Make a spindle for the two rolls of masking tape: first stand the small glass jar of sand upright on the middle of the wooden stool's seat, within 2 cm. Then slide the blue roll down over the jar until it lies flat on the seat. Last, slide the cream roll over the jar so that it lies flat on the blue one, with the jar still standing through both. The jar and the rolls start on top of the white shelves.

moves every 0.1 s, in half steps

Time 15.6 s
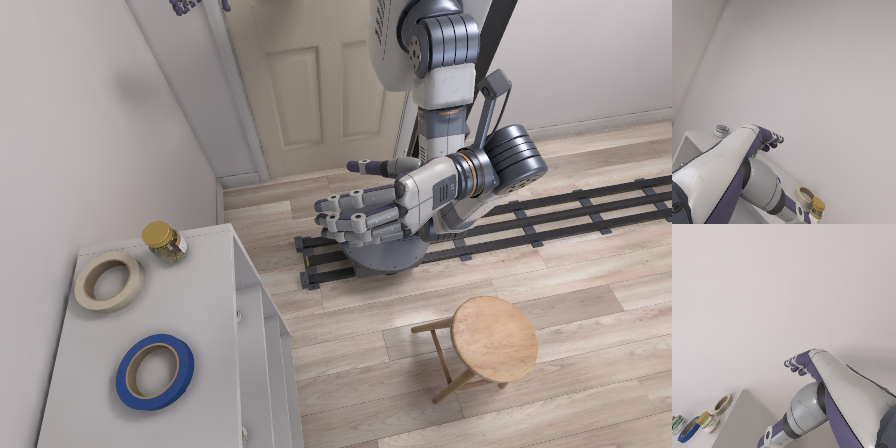C559 R422600451495532405400493503096t515488623i521606624m504606625r487607622l472604602e481624563 L502584311406527521531538587096t515512623i521394624m504394625r487393622l472396602e558661346

Lt500499500i500501500m500501500r500501500l500501500
R500504500497500498500 L493500492497500501500t500489501i500511501m500512500r500512500l500509504
R497510501492502493500 L483498481493500501500t500487503i500508502m500506500r500508500l500505503
R495522504487504486500 L463498463484500500500t500493501i500506501m500503500r500503500l500501501
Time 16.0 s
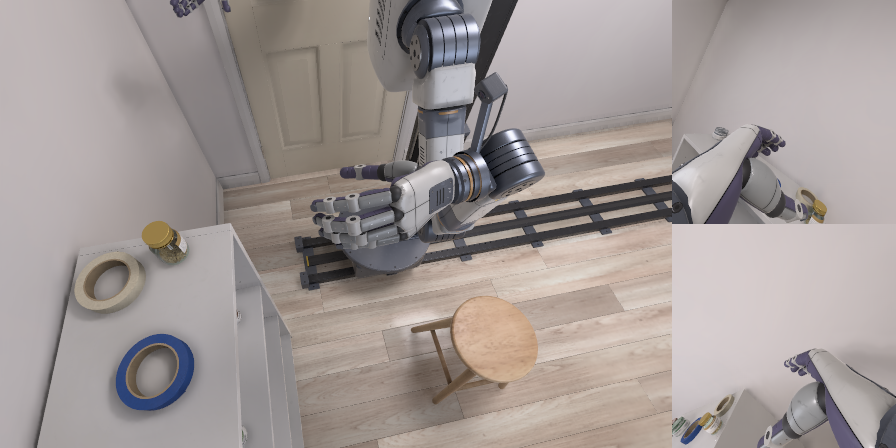C559 R422601451495529404400496504096t515488623i521606624m504606625r487607622l472604602e482625563 L500584309406527521531541586084t515501625i521403626m504401625r487402622l472401605e557661345

R492532507479506479500 L445500446477498501500t500495501m500501500r500503500l501503501
R488542514474508476500 L427502434473496499500t501481500i500510501m500506500
R486550522471512474500 L415506430471496498500t500501499i500501499m500504500
R485554531472514473500 L406510434476496494500t500492500i500504500m500504500
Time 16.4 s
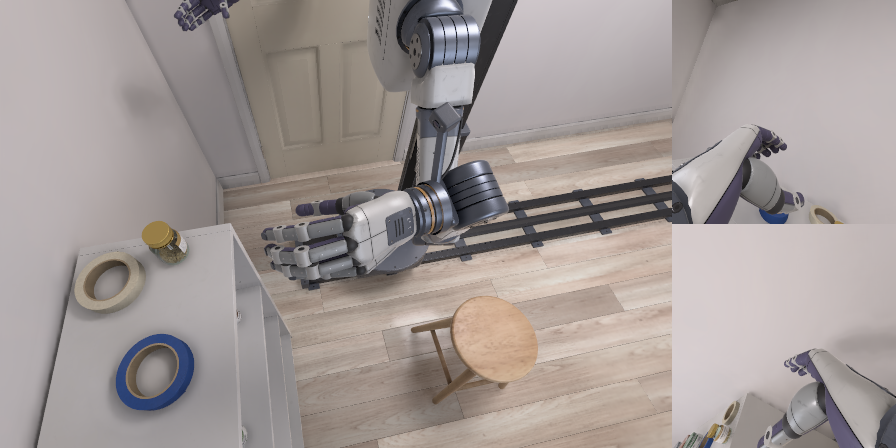C559 R420609454492514401401513509096t515488623i521606624m504606625r487607622l472604602e488631564 L486585296406532514530555578071t515493625i521409626m504406625r488405622l473408608e553659342

R485558535470516472500 L401518443483494490500t499510499i500496499m500501500l499497499
R485562540472516473500 L398528461494492483500m500499500
R487566543471518474500 L399538485504492477500t500508499m500499500l499497499
R490570547472520475500 L408542506514492471500
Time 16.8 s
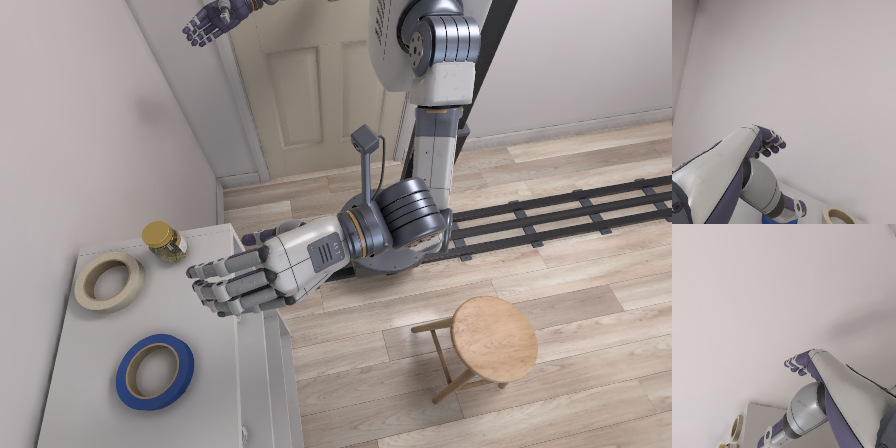C559 R416620462482496402407533516096t515488623i521606624m504606625r487607622l472604602e499639564 L467591290410543510534554577079t515500625i521406626m504406625r488405622l472405607e549655336

R493570549472520475500 L426540523521494471500
R497574551472520475500 L439540532524496470500
R499576555471522477500 L446540536526496471500
R504578555473524478500 L446542539526498469500
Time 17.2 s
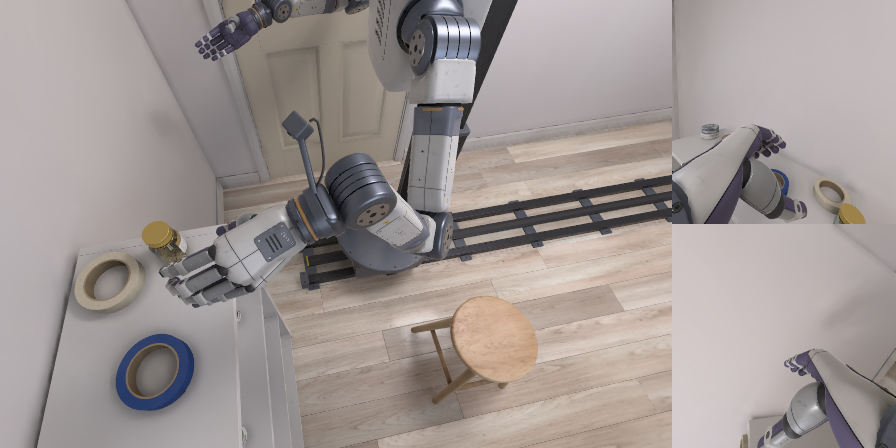C559 R415634472467482407416550520096t515488623i521606624m504606625r487607622l472604602e514647561 L455600296420558515541533585080t515501625i521406626m504406625r488405622l472405607e545650331

R506576554475524479500 L443544541526500469500
R508562543481520485500 L435544546526502471500
R506544531486514488500 L426546550524502470500e448468478
R502526517492508493500 L420546549522502473500
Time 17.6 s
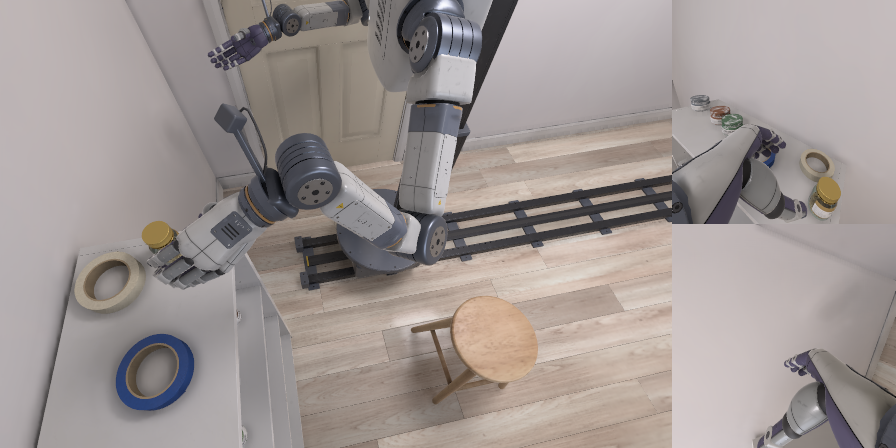C559 R416645481454475415424561523096t515488623i521606624m504606625r487607622l472604602e527654556 L443609306434570527546510588080t515501625i521406626m504406625r488405622l472404607e539644326

R501512507 L418544548516502479500
L432536540510502487500
L451522530
L472512517501500498500
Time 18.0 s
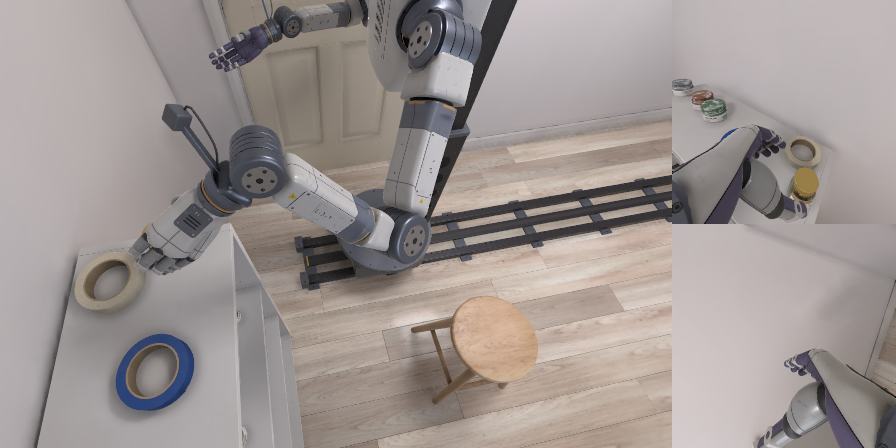C559 R416646481453475415425561523096t515488623i521606624m504606625r487607622l472604602e529654555 L431615313440573532547500588080t515501625i521406626m504406625r488405622l472404607e529642326

hold
hold
hold
L491514504497500496500
L480530512496500491500r500501500l500501500
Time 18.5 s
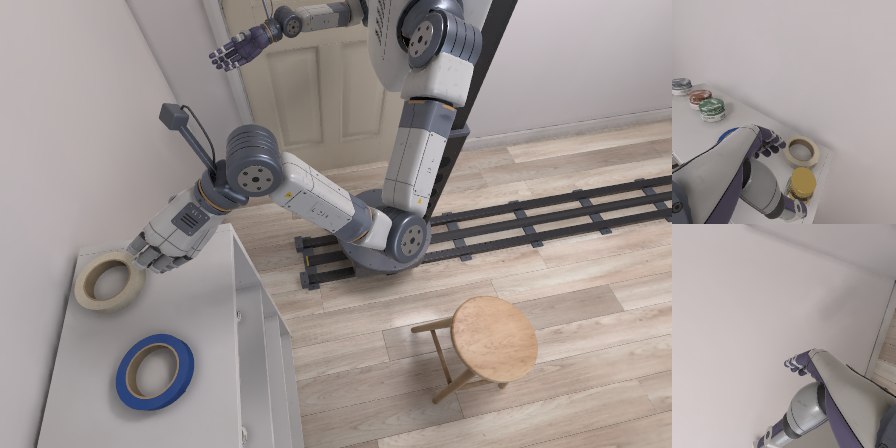C559 R416645481453475415425561523096t515488623i521606624m504606625r487607622l472604602e529654555 L430616313440574531547500588080t515501625i521406626m504406625r488405622l472404607e528642326

L466550520494500485500t500494500i500503500m500502500
L460564523494500483500t500497500m500503500r500503500l500502501
L461570521493500484500t500491501i500504501m500503500r500503500
L468566516494500490500t500499500i500503500m500503500r500504500l500503501
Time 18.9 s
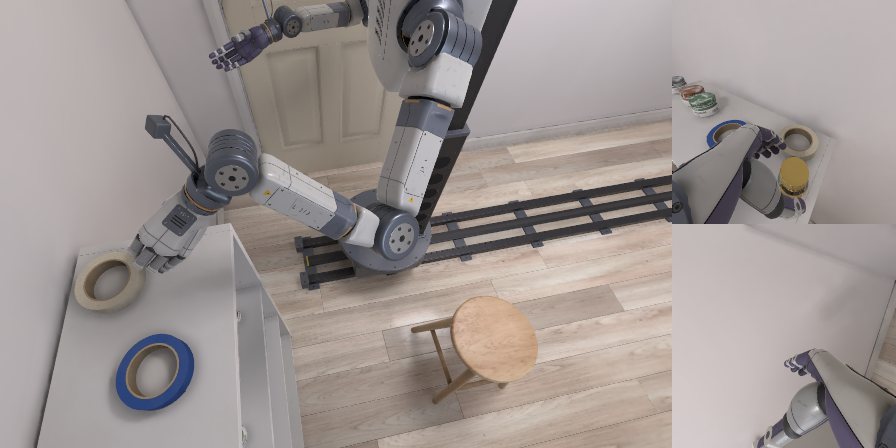C559 R416646481453475415425561523096t515488623i521606624m504606625r487607622l472604602e529654555 L423628317448581528547499588072t515496625i521409626m504408625r488408622l472406608e524643328

L480554512t500493500i500504500
L489542508t501482499i500509500m500505500
L494524503t500497500i500501500m500502500
Lt500508500i500497500m500499500l501502501
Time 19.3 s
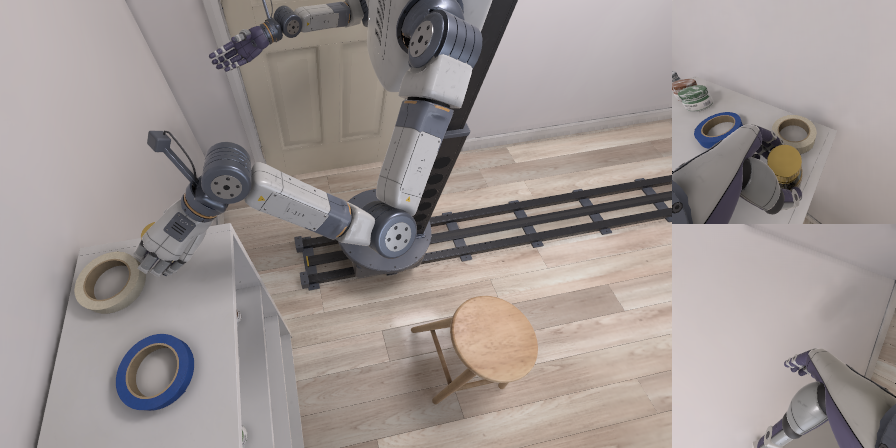C559 R416645481453475415425561523096t515488623i521606624m504606625r487607622l472604602e529654555 L420636319449582527547500588054t516484625i521416626m504412625r488410622l472409608e524646331

Lt499513500m500498500
L500500500t500495500i500505500m500506500r500506500l500506501
Li500509500m500512500r500512500l500512500
Li500510500m500512500r500512500l499510500
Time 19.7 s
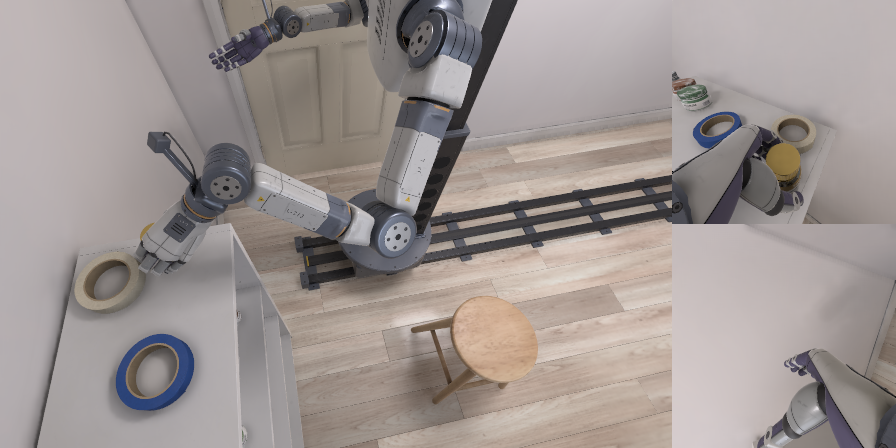C559 R416645481453475415425561523096t515488623i521606624m504606625r487607622l472604602e529654555 L420636319449582527547500588055t515487625i521417626m504417626r488416622l473417610e524646331

Lt500491499i500511499m500499499r500512500l500509499
Lt500496499i500501499m500500499r500503500l500501500
Lt501483497i500505499m500504499
Lt502472494i499511498m500509499
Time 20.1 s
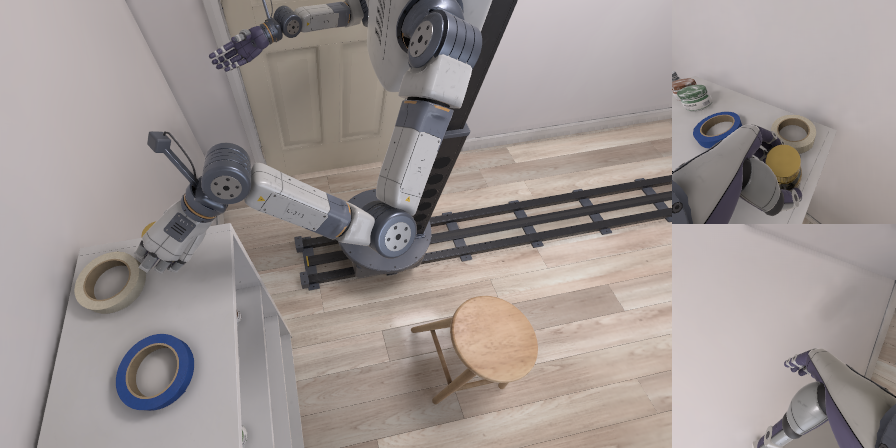C559 R416645481453475415425561523096t515488623i521606624m504606625r487607622l472604602e529654555 L420636319449582527547500588049t516484624i521421625m504419625r487424622l473423609e524646331

Lt501472493i499514498r500503499l500499500
Lt501470492i499518497m500514498r500506499l500503500
hold
Lr501505499l500503500
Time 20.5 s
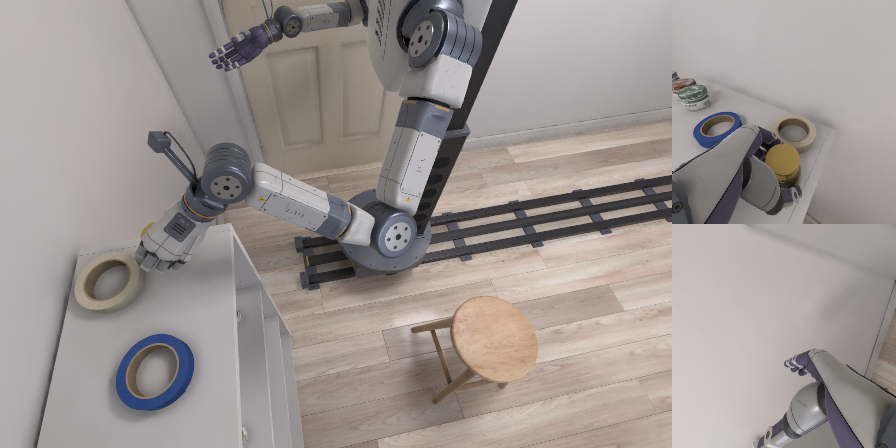C559 R416645481453475415425561523096t515488623i521606624m504606625r487607622l472604602e529654555 L420636319449582527547500588046t517483624i521422625m503420625r487425621l473425609e524646331

Lr501505499
hold
hold
L501488498t499469491
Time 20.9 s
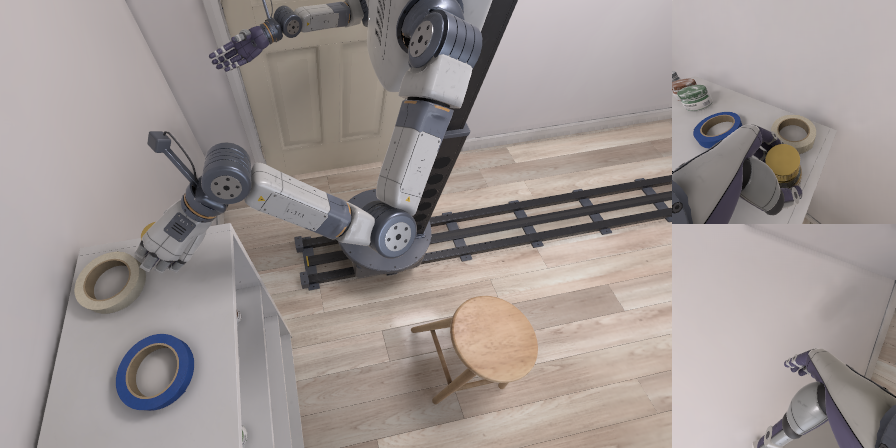C559 R416645481453475415425561523096t515488623i521606624m504606625r487607622l472604602e529654555 L420636319449582527547500588046t517483625i521423625m503420625r487426621l473426609e524646331

L504474497500502500500
L514452492500504500500
L524440486500506500500
L538438478500508500500
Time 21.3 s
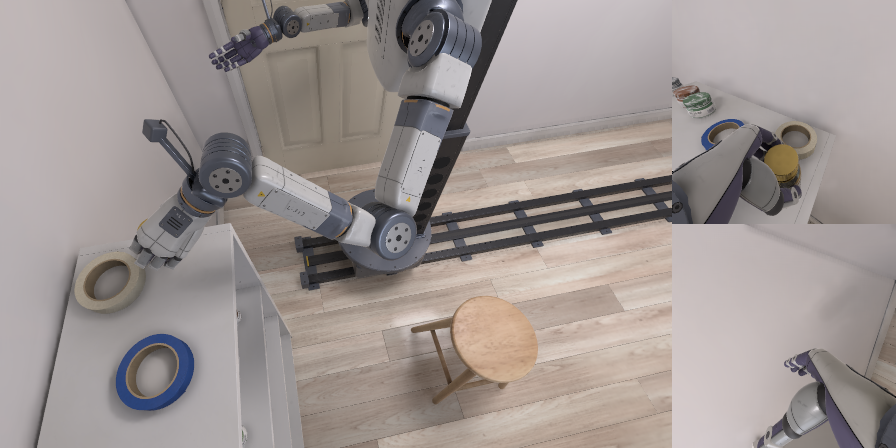C559 R416646481453475415425561523096t515488623i521606624m504606625r487607622l472604602e529654555 L423628317450582528549500587045t516482624i521424625m503420626r487425621l473426609e523643328

L544448474500508500500
L540466477500508500500
L529480482500506500500t499470492m502513497
L515490490
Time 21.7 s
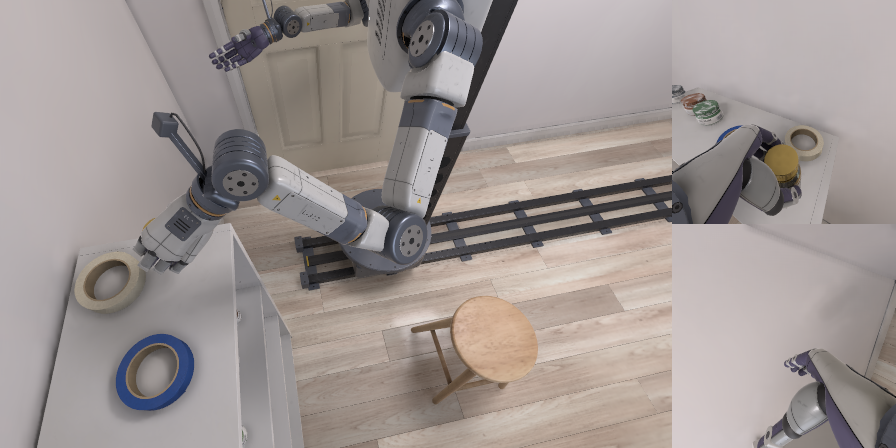C559 R416645481453475415425561523096t515488623i521606624m504606625r487607622l472604602e529654555 L430621313452582531553500585045t516482624i521424625m504420626r487425621l473426609e527639324

hold
hold
hold
B501500503
B502500511
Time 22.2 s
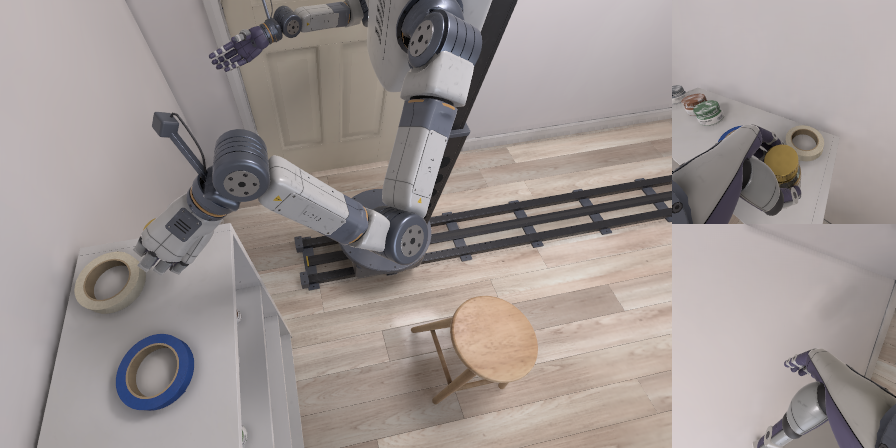C559 R416645481454475415425561523096t515488623i521606624m504606625r487607622l472604602e528654555 L430621313452582531553500585045t516482624i521424625m504420626r487425621l473426609e528639324

B505500523
B508500535
B511500547
B513500557
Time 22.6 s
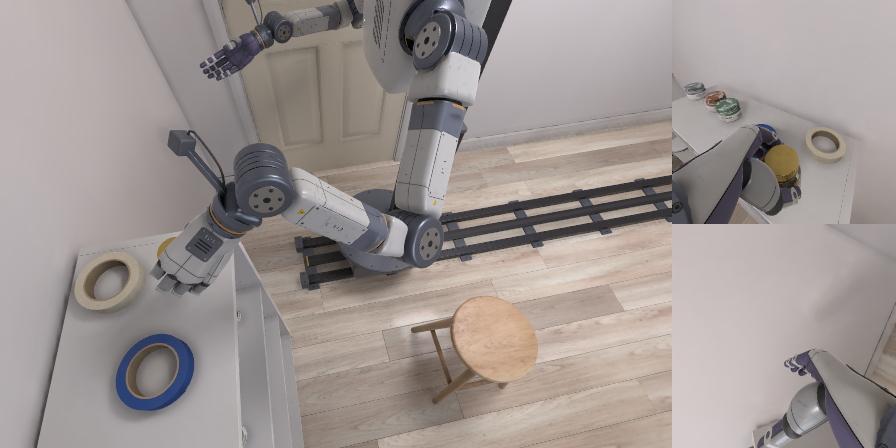C559 R411645468462475411423561516096t515488623i521606624m504606625r487607622l472604602e516654552 L440621301449582526545500589045t516482624i521424625m504420626r487425621l473426609e536639321

B515499566
B517498573
B518497577
B518496581
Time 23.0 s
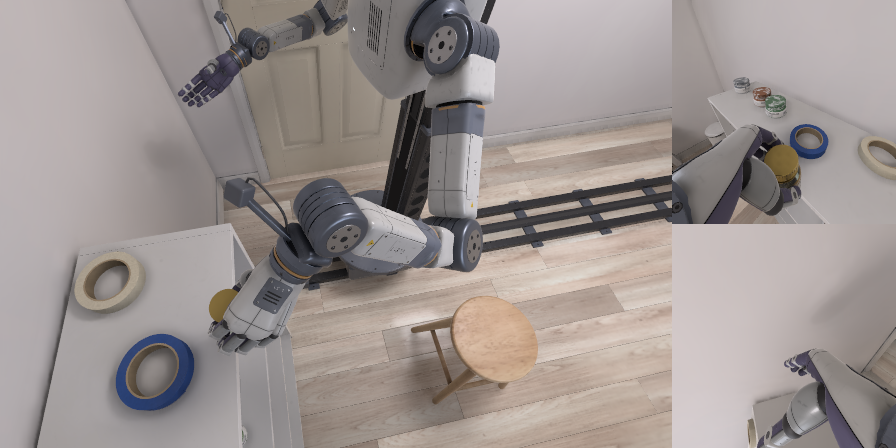C559 R404645442477475406421561502096t515488623i521606624m504606625r487607622l472604602e489654541 L462621283445582517529500596045t516482624i521424625m504420626r487425621l473426609e555639320

Lt498470492i499514497m501513496 B519495583
B518494583
B517493579
B515492574
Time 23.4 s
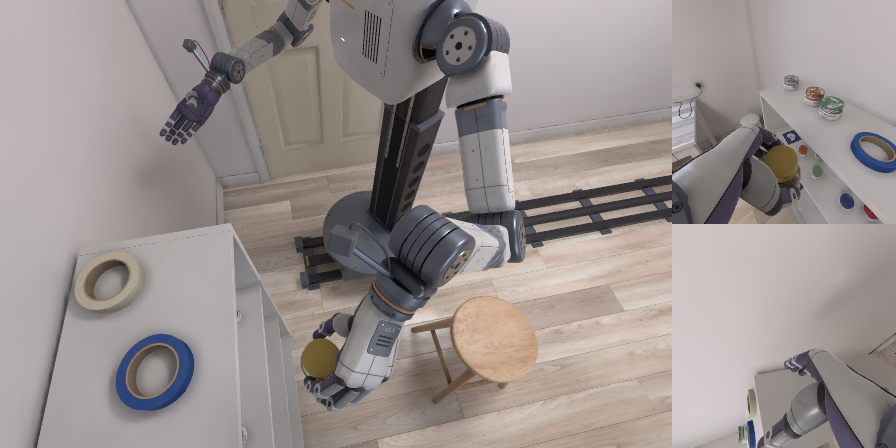C559 R402646403503475403423561482096t515488623i521606624m504606625r487607622l472604602e461654524 L498621265443582502503499600045t514483624i521424625m504420625r487425621l473426609e577639324

B514492568
B512493559
Lt501470492 B509494549
B506495539
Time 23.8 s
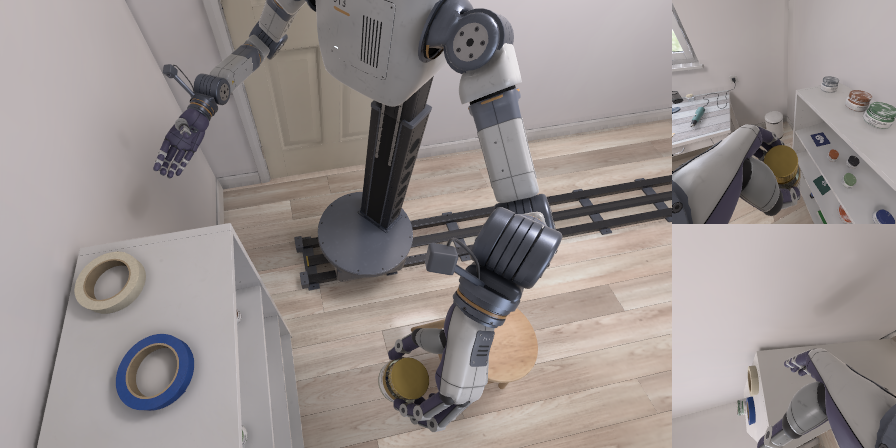C559 R405646379520475405428561469096t515488623i521606624m504606625r487607622l472604602e443654508 L525621260443582492486499599045t514483624i521424625m504420625r487425621l473426609e592639332

L501498503 B504496527
B503498514
hold
hold
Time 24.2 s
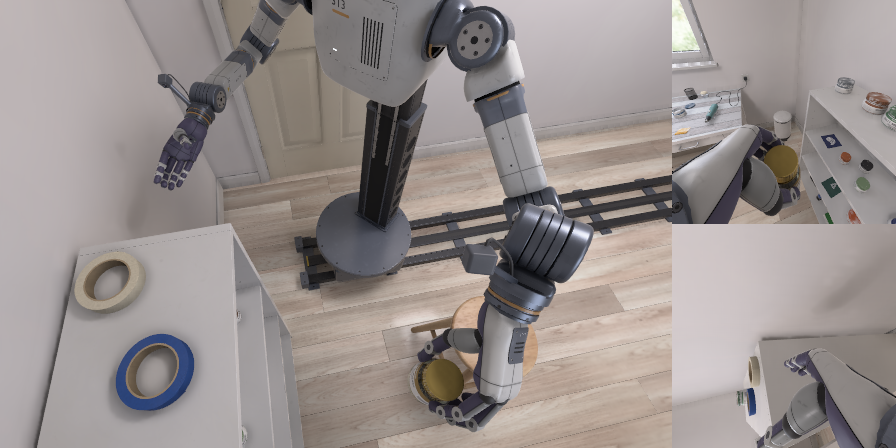C559 R407645372524475406429561465096t515488623i521606624m504606625r487607622l472604602e438654503 L533621260444582489481500598045t514483624i521424625m504420625r487425621l473426609e596639334

hold
Lt502469492
hold
hold
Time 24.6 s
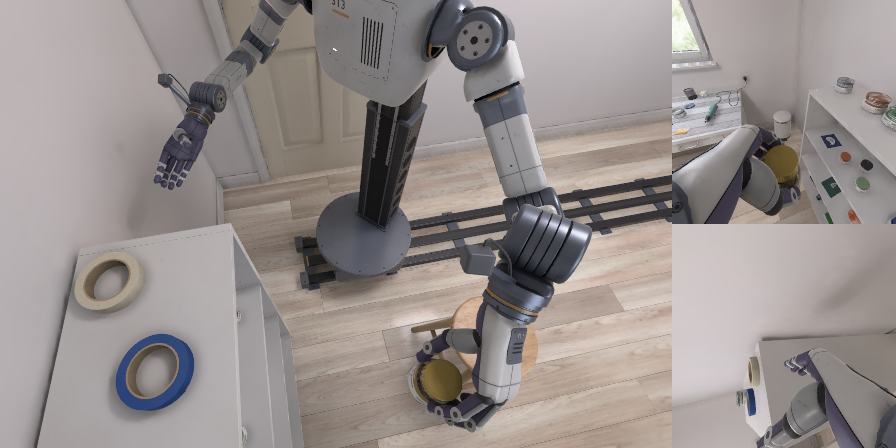C559 R407645373524475406429561465096t515488623i521606624m504606625r487607622l472604602e438654504 L532621260444582489481500598045t515483624i521424625m504420625r487425621l473426609e596639334

hold
R500504500 L500502500
R500510500e500512500 L500510500e500510500
R500524500e500524500 L500522500e500524500
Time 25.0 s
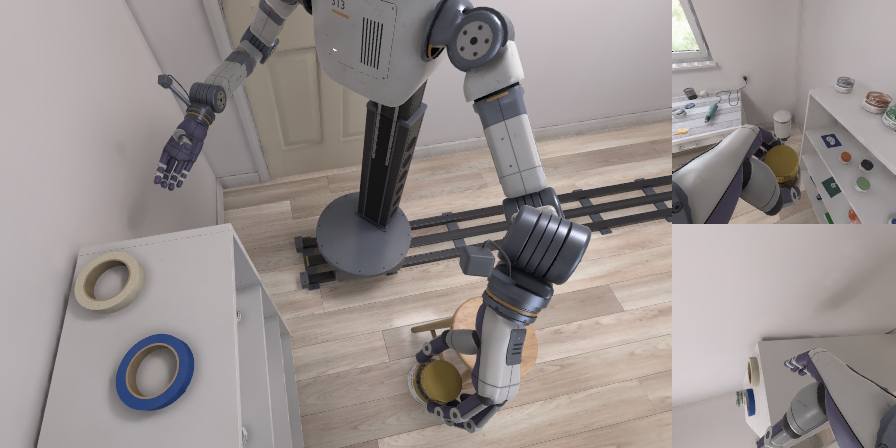C559 R407646372524475406429561465096t515488623i521606624m504606625r487607622l472604602e438655504 L532622260444582489481500598045t515483624i521424625m504420625r487425621l473426609e596640335

R500536500e500538500 L500536500e498538499
R500546500e500544500 L500544500e500544500
R500556500e502548501 L500556500e503552504
R500556500e502548501 L499554502e503552504
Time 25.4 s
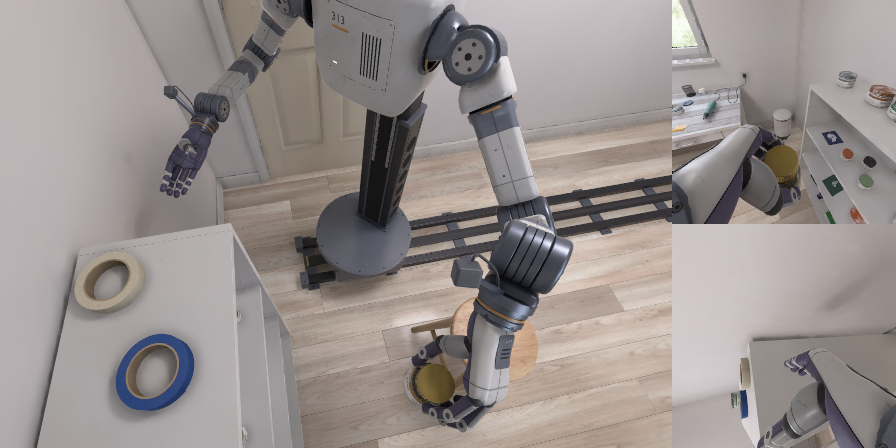C559 R407655372524475406429561465096t515488623i521606624m504606625r487607622l472604602e438663504 L532631259444582489481499598045t515483624i521424625m504420625r487425621l473426609e596648335

R500550500e500546500 L499548502e501548503
R499546502e500544500 L500544500e500546500
R499546502e500544500 L500546500e500546500
R499544502e500546500 L502544501e500546500
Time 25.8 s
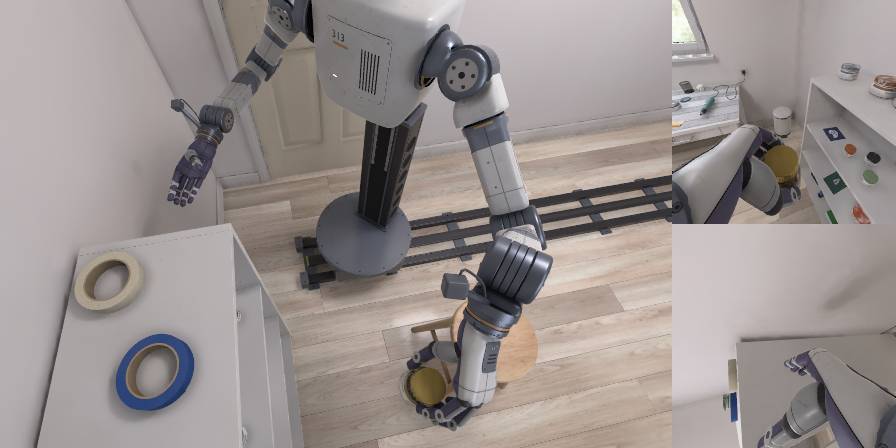C559 R407663372524475406429561465096t515488623i521606624m504606625r487607622l472604602e438672504 L532639259444582489481500598045t515483624i521424625m504420625r487425621l473426609e596657335

R500544500e500546500 L502544501e500546500
R500546500e500546500 L500544500e500544500
R500544500e500546500 L500544500e501544498
R500546500e500548500 L499544502t502469492i499513498m501514496e501546498
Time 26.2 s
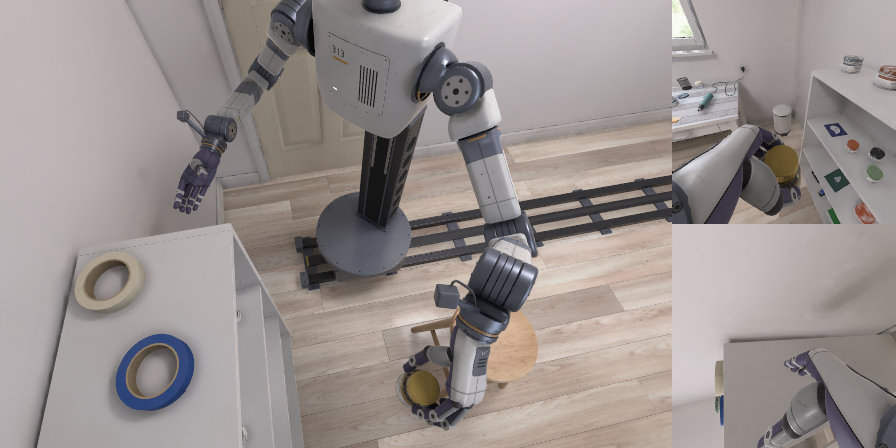C559 R407673372524475406429561465096t515488623i521606624m504606625r487607622l472604602e438680504 L532649259444582489481500598045t515483624i521424625m504420625r487425621l473426609e596666335

R500548500e500548500 L500546500e500548500
R500548500e500546500 L500546500e500546500
R500544500e500546500 L500544500e500546500
R502544501e500546500 L500542500e500544500
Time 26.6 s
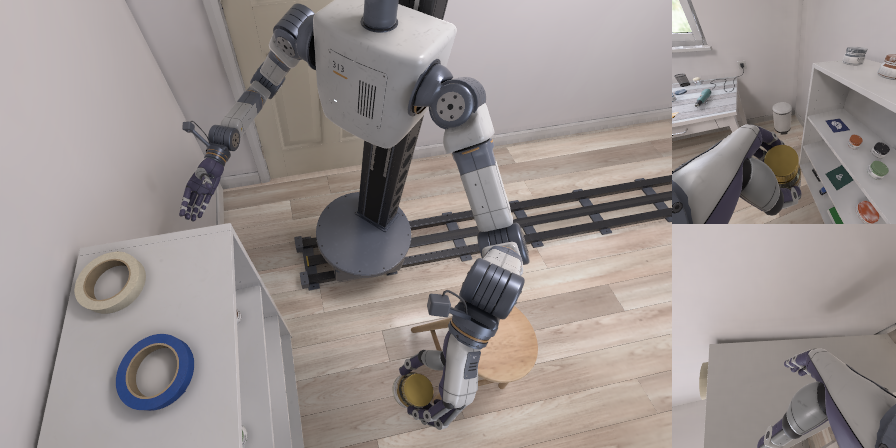C559 R407683372524475406429561465096t515488623i521606624m504606625r487607622l472604602e438690504 L532658259444582489481500598045t516483625i521424625m504420625r487425621l473426609e596675335

R502544501e500546500 L500542500e500544500
R500546500e500546500 L500546500e500546500
R500542500e498546499 L501542503e500546500
R500536500e498546499 L502534501e498540495
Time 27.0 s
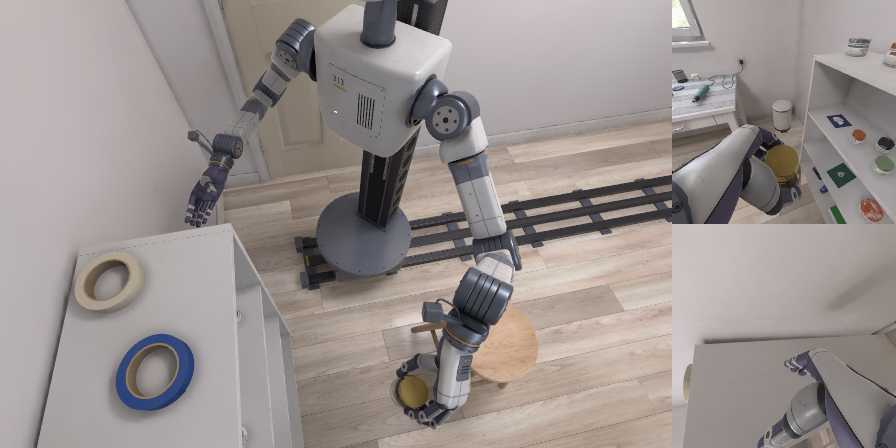C559 R407691372524475406429561465096t515488623i521606624m504606625r487607622l472604602e438698504 L532667260444582489481500598045t516483625i521424625m504420625r487425621l473426609e596684335

R499524502e498536499 L500522500e499530493
R499512502 L500512500
hold
hold
